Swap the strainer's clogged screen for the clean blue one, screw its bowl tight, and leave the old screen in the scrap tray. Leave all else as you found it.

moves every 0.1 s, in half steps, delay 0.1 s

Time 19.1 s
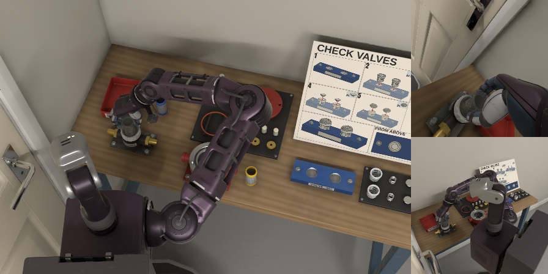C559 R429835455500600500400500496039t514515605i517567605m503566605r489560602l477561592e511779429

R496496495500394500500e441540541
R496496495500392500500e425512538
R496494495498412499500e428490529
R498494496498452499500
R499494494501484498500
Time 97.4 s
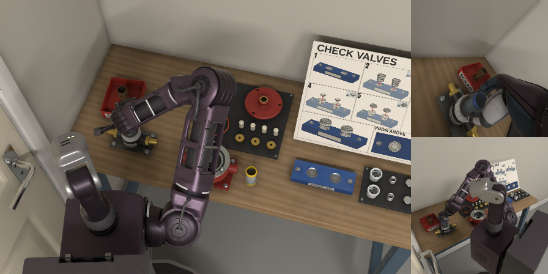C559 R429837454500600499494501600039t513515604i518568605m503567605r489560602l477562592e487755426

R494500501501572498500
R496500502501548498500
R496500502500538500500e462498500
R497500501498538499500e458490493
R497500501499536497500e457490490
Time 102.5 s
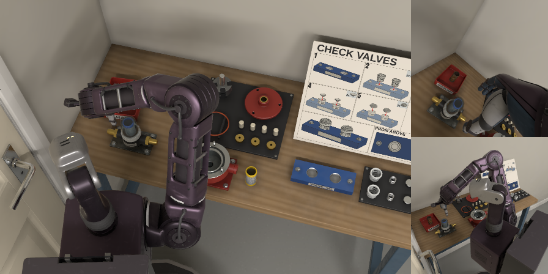C559 R429806447500600500533500594066t512500604i518579606m503579606r489579603l477579590e480735405

hold
hold
hold
hold
hold
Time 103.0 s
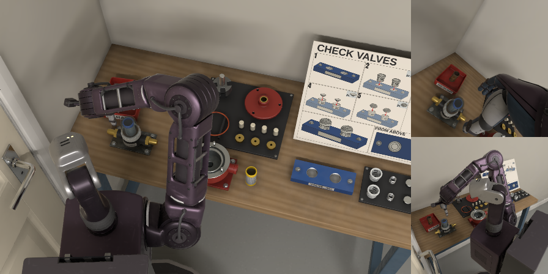C559 R429806447500600500534500594066t512500604i518579606m503579606r489579603l477579590e480735405

hold
hold
hold
hold
hold
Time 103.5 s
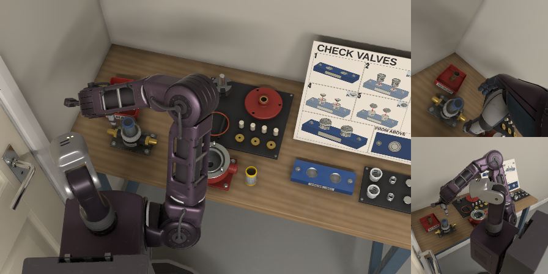C559 R429806447500600500534500594066t512500604i518579606m503579606r489579603l477579590e480735405

done
